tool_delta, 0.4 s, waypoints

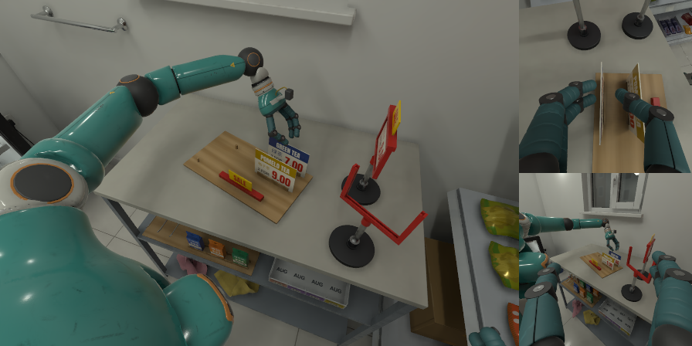R 165 317 16, -26 7 96, 96 -8 27, 126, tips 0 -75 146, 12 74 147, -12 74 147. L 92 515 585, 49 78 -39, -62 -1 -79, 26, tips 0 23 145, 12 -21 147, -12 -21 147. Base. Camera 1487, 1 76 65, 100 -1 0

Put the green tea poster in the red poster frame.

R500500500 L471495536503501496485t500493499i500505499m500506499 B500500500
